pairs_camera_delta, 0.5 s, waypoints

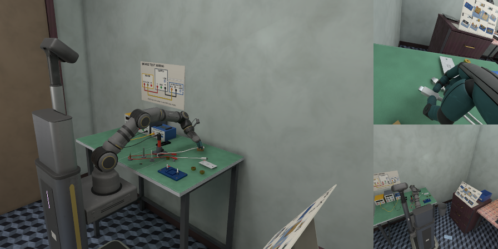R 86 142 1580, 40 84 37, 25 29 -92, 3, tips 15 27 90, 16 48 92, 6 38 54. Base. Camera 649, 2 -95 -30

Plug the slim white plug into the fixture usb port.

position x=-122 y=-58 z=+105 rotation rx=+0.9 ry=-14.8 rz=-4.9 grip=-2 thumb thumb_x=+0 thumb_y=+5 thumb_z=-2 index index_x=+1 index_y=-5 index_z=-3 middle middle_x=+0 middle_y=+0 middle_z=+0 | base forward=+0 left=+0 turn_left=+0.0
